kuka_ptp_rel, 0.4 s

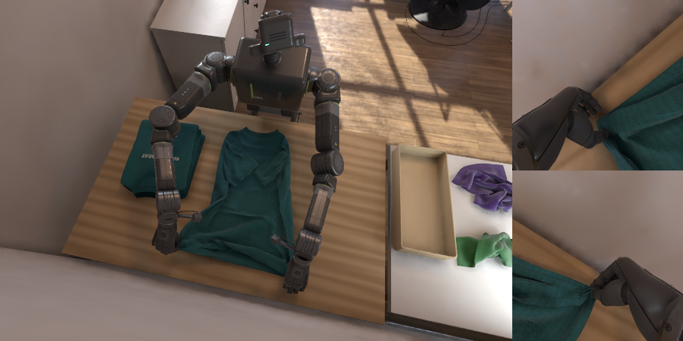R joints 103 23 -94 49 -109 56 -144, 768 -215 80, 5 -1 -100, 100 -6 5, 0, tips 14 42 125, 22 52 126, 2 49 125, -13 47 121, -28 49 109. L joints 86 11 -43 30 42 -63 5, 777 214 23, -2 0 -100, -100 9 2, 36, tips 15 -21 124, 21 -72 125, 4 -72 125, -13 -72 122, -27 -74 109. Torso joints 180. Base. Camera 834 112 1070, -39 -9 -92, -21 98 -1

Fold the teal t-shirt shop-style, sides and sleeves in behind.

R: PTP_REL {A1 -0.06, A2 -0.18, A3 0.04, A4 -0.36, A5 0.09, A6 -0.04, A7 -0.21}
L: PTP_REL {A1 -0.21, A2 -0.89, A3 0.12, A4 -2.38, A5 -0.03, A6 1.85, A7 -0.90}
L: GRIP(36.6)
